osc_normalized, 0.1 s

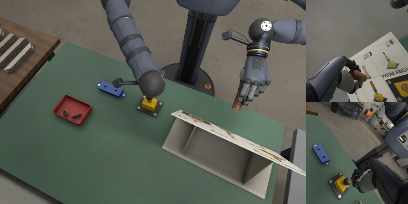R 535 -94 161, 0 1 -100, -95 -31 0, 5, tips 15 34 124, 24 54 125, 6 55 125, -10 40 65, -21 39 58. L 519 219 244, 47 6 -88, -87 -12 -47, 20, tips 14 -28 124, 24 -63 125, 6 -62 125, -10 -43 56, -22 -42 51. Camera 909 50 830, -43 -15 -89, -33 94 0

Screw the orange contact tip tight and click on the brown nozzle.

[0.002, 0.001, -0.003, 0.000, 0.001, -0.098, 1.00, 0.000, 0.000, 0.000, 0.000, 0.000, 0.000, 0.000, 0.000, 0.000, 0.000, 0.000, -0.011, 0.000, 0.006, -0.008, 0.000, 0.000, 0.000, 0.000, 0.000, 0.000, 0.90, 0.000, 0.000, 0.000, 0.000, 0.000, 0.000, 0.000, 0.000, 0.000, 0.000, 0.000, 0.000, 0.000, 0.000, 0.000]
